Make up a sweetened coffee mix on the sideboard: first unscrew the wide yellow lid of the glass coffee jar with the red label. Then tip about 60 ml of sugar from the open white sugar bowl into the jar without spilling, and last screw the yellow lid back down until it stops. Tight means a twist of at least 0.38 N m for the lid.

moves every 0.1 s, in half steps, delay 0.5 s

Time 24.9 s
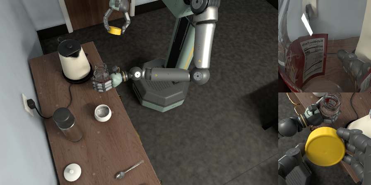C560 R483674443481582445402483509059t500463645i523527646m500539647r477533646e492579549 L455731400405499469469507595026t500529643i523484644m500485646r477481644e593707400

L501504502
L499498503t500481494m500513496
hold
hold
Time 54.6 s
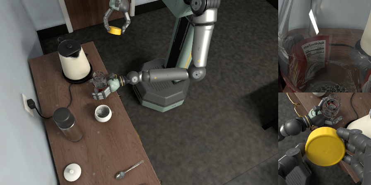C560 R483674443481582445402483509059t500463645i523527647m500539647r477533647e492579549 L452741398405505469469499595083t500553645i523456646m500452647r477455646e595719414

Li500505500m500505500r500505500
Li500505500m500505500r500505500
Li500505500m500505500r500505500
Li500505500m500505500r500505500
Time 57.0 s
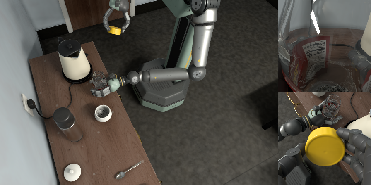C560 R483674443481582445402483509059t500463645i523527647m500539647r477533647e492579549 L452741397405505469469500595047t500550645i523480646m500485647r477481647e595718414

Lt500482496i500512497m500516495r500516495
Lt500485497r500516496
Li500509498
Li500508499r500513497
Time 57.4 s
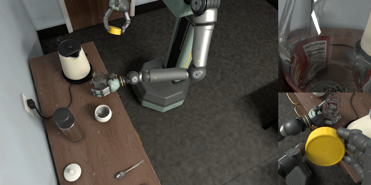C560 R483674443481582445402483509059t500463645i523527647m500539647r477533647e492579549 L452741398405505469469499595033t500540644i523485645m500489645r477485645e595718414

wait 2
L503490505497500499500
L506478505496500501500
L510460508491500504500
L514448510485502506500
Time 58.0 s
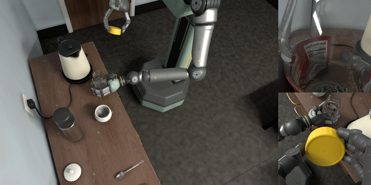C560 R483674443481582445402483509059t500463645i523527647m500539647r477533647e492579549 L452741397405505469469499595025t500535643i523490644m500493645r477488645e595718414

L518440512480502506500i500508497m500512496r500514495
L520436511474502508500
L521438513468502510500
R501498502 L520440515466502511500
R500498493 L521440513466502511500e511482480
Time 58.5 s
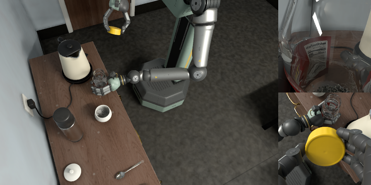C560 R482674443481582445402483509059t500463645i523527647m500539647r477533647e492579549 L453737398405503469469503595025t500535643i523490645m500493645r477488645e596718413

R498500479 L521442513466504511500
R496502459 L518450512470502509500
R494504446 L516458509476502507500
R494510441498498501500 L512468507482502505500
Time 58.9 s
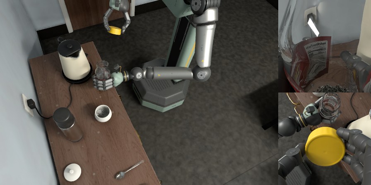C560 R483674443481582445402483509059t500463645i523527647m500539647r477533647e492579549 L457725400405491471469519593025t500535643i523491644m500493645r477488645e600715410

R493516447 L507476507488502503500
R493520461
R494518477
R497514488
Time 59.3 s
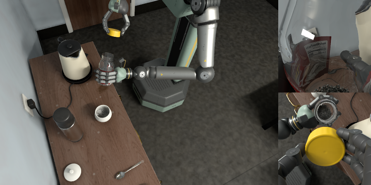C560 R482674437481582445402483509059t500463645i523527647m500539647r477533647e492581544 L462713402406476476468539586025t500535643i523491644m500493645r477488645e603712407

R499510496
R502504499
L501496502
hold
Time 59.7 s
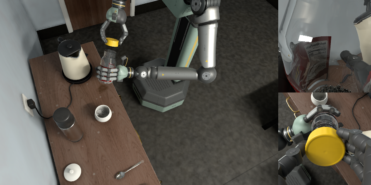C560 R480678425481582445402483508059t500463645i523527647m500539647r477533647e492586534 L463708403406471480468547582025t500535643i523491644m500493645r477488645e604710405

hold
hold
hold
R502500503
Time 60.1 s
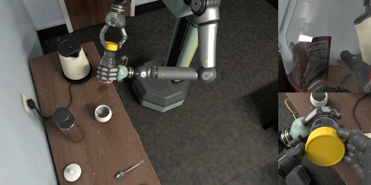C560 R479680423481581445402483508059t500463645i523527647m500539647r477533647e492588531 L463708403406471480468546583025t500535643i523491644m500493645r477488645e604710405

R502504503
R501508504
R499508503
R501508502
R500508500
R499506498
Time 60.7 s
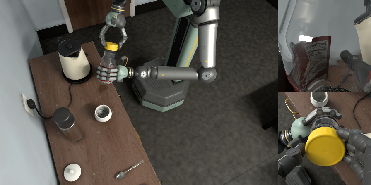C560 R479681423481581445402483509059t500463645i523527647m500539647r477533647e492588531 L463708403406471480468546583025t500535643i523491644m500493645r477488645e604710405

R498506497
R501506497
R501506497
R501506497
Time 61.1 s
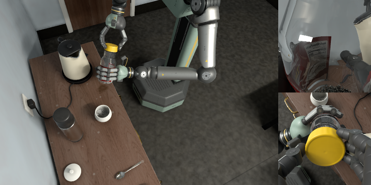C560 R479683423481581445402483508059t500463645i523527647m500539647r477533647e491589530 L463708403406471480468546583025t500535643i523491644m500493645r477488645e604710405

R499506498
R499506498
R501506497
R501506497
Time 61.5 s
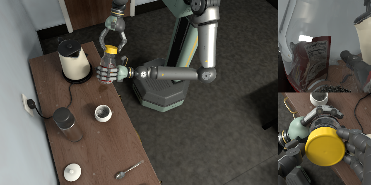C560 R479685421481581445402483509059t500463645i523527647m500539647r477533647e491590529 L463708403406471480468546583025t500535643i523491644m500493645r477488645e604710405

R499506498
R499508498
R501508497 Lt500484498r500515495
R499508496e490518490
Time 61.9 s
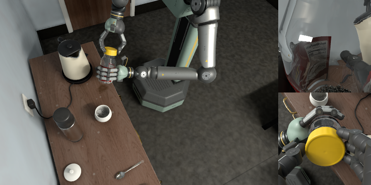C560 R478687420481581445402483509059t500463645i523527647m500539647r477533647e490592527 L463708403406471480468546583025t500535643i523491644m500493645r477488645e604710405

R502498503e498504497 L502496503
L501494504
hold
hold
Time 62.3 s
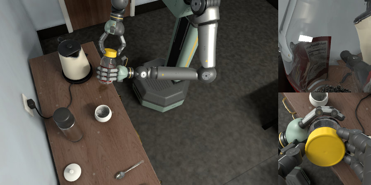C560 R478688419481581445402483509059t500463645i523527647m500539647r477533646e490593526 L463709403406471480468547582025t500535643i523491644m500493645r477488645e604710405

hold
hold
R499498503499502498500
R499498503496516491500
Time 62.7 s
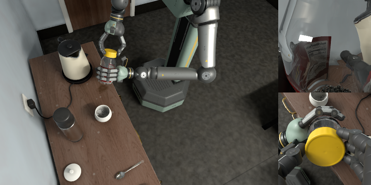C560 R478689419481581445402483509059t500462645i523527647m500539646r477533646e490593525 L463709403407471480468546582025t500535643i523491644m500493645r477489645e604710405

R499498503493534478500
R499500503486556461500
R499500503481578448500
R498500504479586441500
R498498504479586441500
R499498503479588441500e471538503
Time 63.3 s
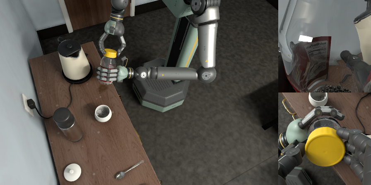C560 R478689419481581445402486514059t500462645i523527647m500539646r477533646e489594525 L463709403406471480468546582025t500535643i523491644m500493645r477489645e604710405

R499500503479588441500
R501500504479588441500
R501500504478588440500
R501500504479588441500
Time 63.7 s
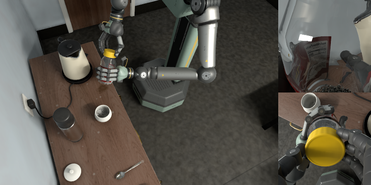C560 R477689419481581445424523561059t500462645i523527647m500539646r477533646e482600527 L463709403406471480468547583025t500535643i523491644m500493645r477489645e604710405

R502500503479588441500e480540499
R502500503478588443500
R505500504479588441500
R505500504479588441500
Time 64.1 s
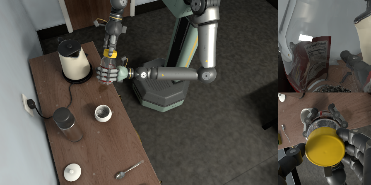C560 R477689419481582445484552584059t500462645i523527647m500539646r477533646e475609529 L463709403406471480468546583025t500535643i523491644m500493645r477489645e604710405

R504500502479588441500
R504500502479588441500e493536493
R504498502478588440500
R506498501478588440500
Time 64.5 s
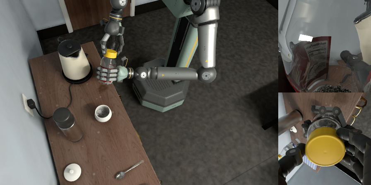C560 R477690420481581445560554559059t500462645i523527647m500539646r477533646e470618529 L463709403406471480468546583025t500535643i523491644m500493645r477489645e604710405

R506498501479588441500
R504498499479588441500
R504496499480584443500e502518492
R504496499482574449500e502500496
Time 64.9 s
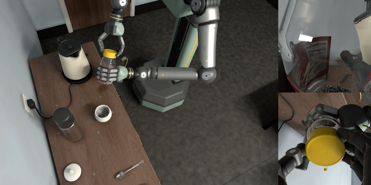C560 R477690420481581445598516489059t500462645i523527647m500539646r477533646e467627529 L463709403406471480468546583025t500535643i523491644m500493645r477489645e604710405

R503496501485558460500 Lr500515494
R503498501489546469500e502504496
R501498502489540474500e502494499
R503496501490534478500
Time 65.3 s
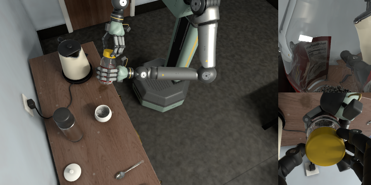C560 R478690420481581445567470432059t500462645i523527647m500539646r477533646e466635527 L463709403406471480468546583025t500535643i523491644m500493645r477489645e604710405

R501496502492528481500
R501496502494520485500
R501496502496514491500
R501498502495510493500
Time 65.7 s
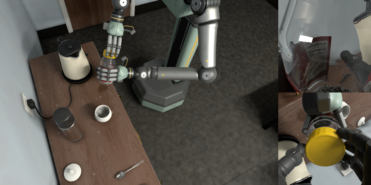C560 R478690419481582446517448416059t500462645i523527647m500539646r477533646e467636526 L463709403406472481469546583025t500535643i523491644m500493645r477489644e604710405

R501498502495510493500
R502498503501500502500 L501496504502500499500
hold
L501494502501494502500
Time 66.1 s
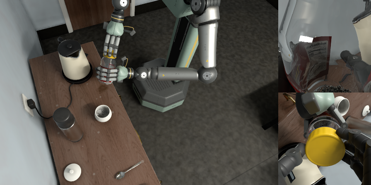C560 R478690419481582446494444418059t500462645i523526647m500539646r477533646e467636526 L463709403406472482470547583025t500535643i523491644m500493645r477489644e604709404

R501498504498502497500 L501496502499494503500
hold
Rt500517497i500491498m500490499r500489498
Rt500505500i500497500m500497500r500497500
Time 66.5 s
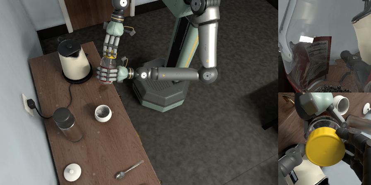C560 R478690419480582446492444418059t500462645i523526647m500539646r477533646e467636526 L463709403405473484472547584025t500535643i523491644m500493645r477489644e605708403

Rt500499500i500501500m500501500r500501500
hold
Ri500501500m500501500r500501500 L501496504
Rt500500499i500502500m500501500r500501500
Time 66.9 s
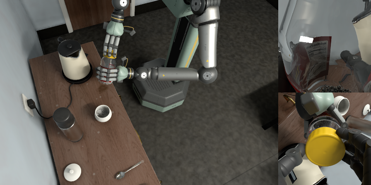C560 R478690419481582446492444418059t500462645i523526647m500539646r477533646e467636526 L463709403406472482471547583025t500535643i523491644m500493645r477489644e605709404

Rt500497500i500504500m500503500r500503500
Rt500493500i500511500m500507500r500509500
Rt500491500i500515499m500507500r500509500
Rt500495500i500513500m500504500
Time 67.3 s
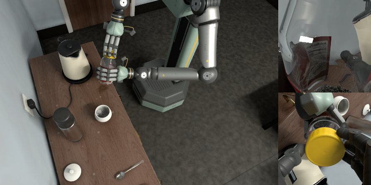C560 R478690419481582446492444418062t500460645i523527647m500540647r477535647e467636526 L463709403406472482470547583025t500535643i523491644m500493645r477489644e604709404

Rt500499500m500501500r500503500
Rm500499500
Rt500499500i500504500m500501500r500503500 L501496502501502497500
R504490509t500498500i500504500r500504500e501486502
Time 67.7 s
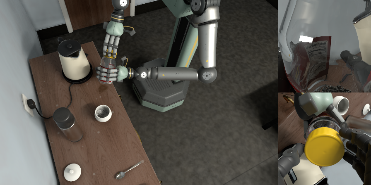C560 R478690419481582446491443418067t500458645i523531647m500543647r477537647e467636526 L463709403406472481470547583025t500535643i523491644m500493645r477489644e604709404

R506482515i500503500m500501500r500503500e500474507
R510470525t500495500i500505500m500504500r500505500e499462516
R511462534t500498500i500502500m500501500r500502500e497452524 L501496502
R512462550t500496500i500504500m500504500r500504500e494444538 L503496491503498501500
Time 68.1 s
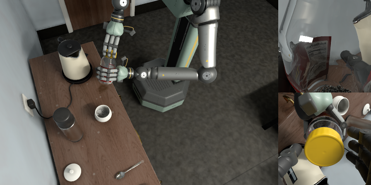C560 R478690419481582446491443418076t500453645i523544647m500546647r477544647e467636526 L463709403406472481470547583025t500535643i523491644m500493645r477489644e604709405

R513468561t500499500i500501500m500501500r500501500e490456546 L505498475506494498500
R515472575t500496500i500503500m500504500r500503500e486468553 L506500452509490499500
R515476582t500498500i500501500m500501500r500501500e489462561 L509502431512488499500
R514480580t500497500i500503500m500503500r500503500e492464559 L512504414516486499500
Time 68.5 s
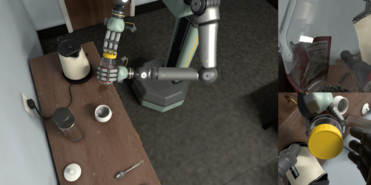C560 R480686422481582446491443418080t500450645i523548647m500548647r477548647e466631528 L463709403406472482470547583025t500535643i523491644m500493645r477489644e605709404

R514482573e492478552 L514502403518482498500
R510486554t500498500e498476543 L512502397521482498500
R507492534e505472528 L513504399521482498500
R504496517e505482514 L513504399519480499500
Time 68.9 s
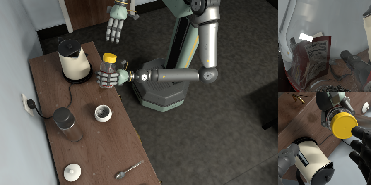C560 R483679436481581445491443418085t500448645i523551647m500551647r477551647e464621539 L464710394407473476466543584025t500535643i523491644m500493645r477489644e605708404

R503498508e501498502 L513504399518480498500
L514504396519482496500
L513502399521482498500
L514502401519482499500
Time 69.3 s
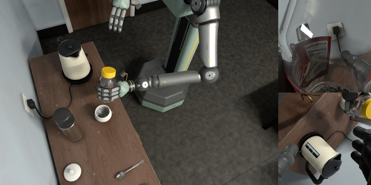C560 R485676450480581445491443418089t500446645i523553647m500553647r477553647e463614551 L467712372410478461456531584025t500535643i523491644m500493645r477489644e605707403

L513502399519480499500e472494490
L513502399521480498500e467490487
L513504399519482496500e463490489
L515506402518482498500e459490489
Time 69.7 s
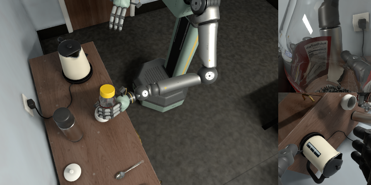C560 R485676451481582446491443418090t500446645i523553647m500553647r477553647e463611553 L469714348417486446445520581025t500535643i523491644m500493645r477489644e603706401

L515508412516484499500e457492491
L510516430513488498500i500508498m500513495r500514495e456496496
L508528448511490498500e457498501
L507538468506494498500e462504504
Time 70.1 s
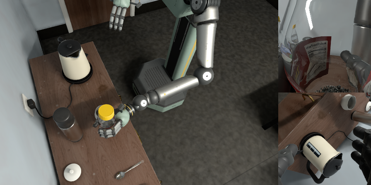C560 R485676451481582446491443418090t500446645i523553647m500553647r477553647e463612553 L472716325425495434434509574025t500535643i523491644m500493645r477489644e597705399

L504546485504498499500e462508509
L503552493e462510512
L502550496e460510513
L503546498e462508512
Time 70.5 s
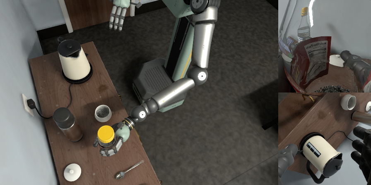C560 R485676451481582446491443418090t500446645i523553647m500553647r477553647e463612553 L474720307432502427427502568025t500535643i523491644m500493645r477489644e589703398

L503534498e462504509
L504524499e470502506
L503512501e476498504
Le484498501
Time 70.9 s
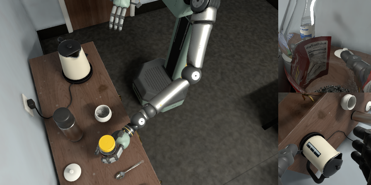C560 R485676451481582446491443418090t500446645i523553647m500553647r477553647e463611553 L474733302434505425425500566025t500535643i523491644m500493645r477489644e582705400

hold
hold
hold
hold
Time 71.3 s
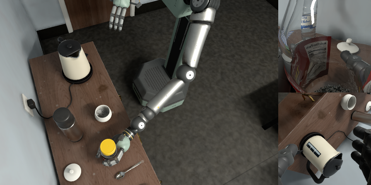C560 R485676451481582446491443418090t500446645i523553647m500553647r477553647e463611553 L475740300434505425425500566025t500535643i523491644m500493645r477489644e575706402

hold
hold
hold
hold
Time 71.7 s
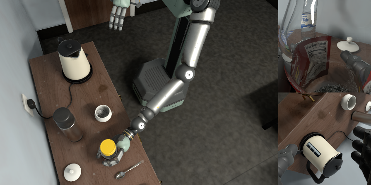C560 R485676451481582446491443418090t500446645i523553647m500553647r477553647e463611553 L474741301434505425425500566025t500535643i523491644m500493645r477489644e574706402

L502498503
L502502503
L501502502t500484499i500509497
L501502502
L501504504
L501494504
hold
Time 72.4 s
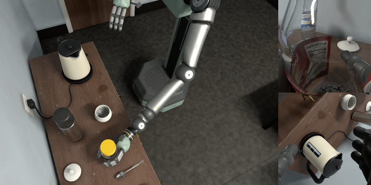C560 R485676451481582446491443418090t500446645i523553647m500553647r477553647e463611553 L475742300434505425425500566025t500535643i523491644m500493645r477489644e574706403

L502494503
hold
hold
hold
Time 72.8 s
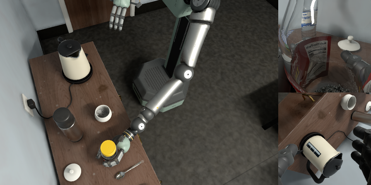C560 R485676451481582446491443418090t500446645i523553647m500553647r477553647e463611553 L475742300434505425425500566026t500536643i523491644m500493645r477489644e573706403

Lt500487499i500507498m500510497r500510497
Lt500496500i500502499m500503499r500504499
Lt500501500i500499500m500499500r500500501
Lr500500499
Lr500500499
Lt500499500i500500499m500500499r500501499
L502496503t500502501i500498500m500498500r500499500
Lt500507501i500490501m500491500r500491501
Lt500512501i500480502m500482500r500484501
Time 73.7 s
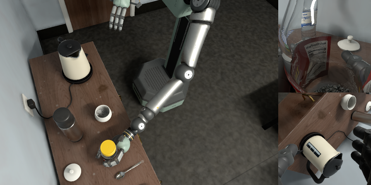C560 R485676451481582446491443418090t500446645i523553647m500553647r477553647e463611553 L475742300434505425425500566029t500537643i523489644m500491646r477487645e573706403

Lt500516501i500470501m500473500r500474501
Lt500516501i500473501m500475501r500476501
Lt500513500i500481500m500479500r500481500
Lt500511500i500488500m500484500r500487500
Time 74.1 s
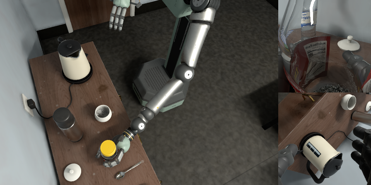C560 R485676451481582446491443418090t500446645i523553647m500553647r477553647e463611553 L475742300434505425425500566034t500540643i523487644m500488646r477485645e573706403

Lt500510500i500490500m500486500r500489500
Lt500510500i500490500m500487500r500489500
Lt500508500i500492500r500491500
Lt500504500
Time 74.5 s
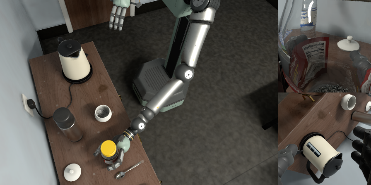C560 R485676451481582446491443418090t500446645i523553647m500553647r477553647e463611553 L475742300434505425425500566070t500553645i523461646m500466646r477463647e573706403

Lt500501500
Li500498500m500498500r500498500
L507496510i500498500m500498500r500498500
L512494518t500501500i500497500m500497500r500497500
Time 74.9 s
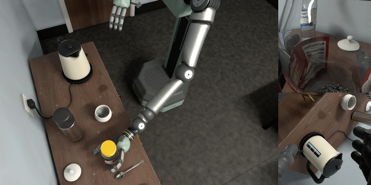C560 R485676451481582446491443418090t500446645i523553647m500553647r477553647e463611553 L475742300434505425425500566104t500567645i523446647m500446646r477446647e573706403

L524492527t500500499
L532488539498500501500t500501500i500497500m500497500r500497500
L541484552t500499500
L548476559i500498500m500498500r500498500
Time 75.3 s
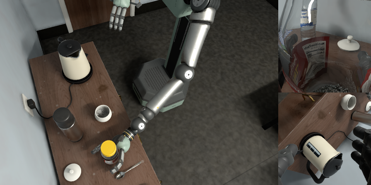C560 R485676451481582446491443418090t500446645i523553647m500553647r477553647e463611553 L475742300434505425425500566109t500568645i523442647m500442646r477442647e573706403

L552466566e594492499
L552454566t500499500i500498500m500498500r500499500
L550442565t500498500
L545432559t500498500i500499500m500499500
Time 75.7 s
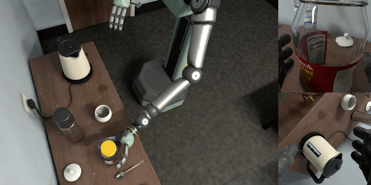C560 R485676451481582446491443418090t500446645i523553647m500553647r477553647e463611553 L481741307434505425425500566112t500569645i523439647m500439646r477439647e584709403

L537430550498502501500t500497500
L529438538e548458484
L518452526
L511468517
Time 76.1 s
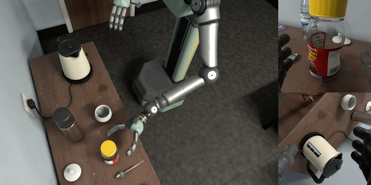C560 R485676451481582446491443418090t500446645i523553647m500553647r477553647e463611553 L493733321434505425425500566113t500568645i523438647m500438647r477438647e605708403

L507484510
hold
hold
hold
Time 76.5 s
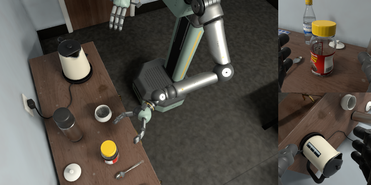C560 R485676451481582446491443418090t500446645i523553647m500553647r477553647e463612553 L500721329434505425425500566111t500565645i523437647m500437647r477438647e621699401

hold
hold
L499500503
hold
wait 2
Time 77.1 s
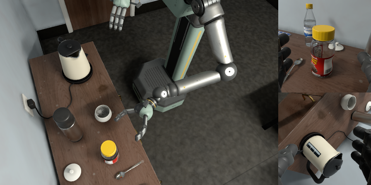C560 R485676451481582446491443418090t500446645i523553647m500553647r477553647e463612553 L502717331434505425425500566110t500564645i523437647m500437647r477438647e623696400

hold
hold
hold
hold
hold
